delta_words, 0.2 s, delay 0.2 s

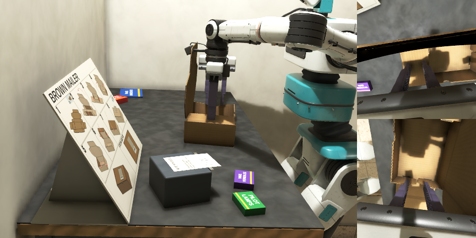R 147 351 1332, 0 100 -1, -99 0 13, 42. L 119 339 1132, -1 100 -5, 13 5 99, 34. Camera 1282, 1 30 95, 100 -4 0

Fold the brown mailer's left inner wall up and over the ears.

R left 1 down 17 away 3 tipaway 1 open 1 L left 4 down 5 near 20 tipnear 1 open 47
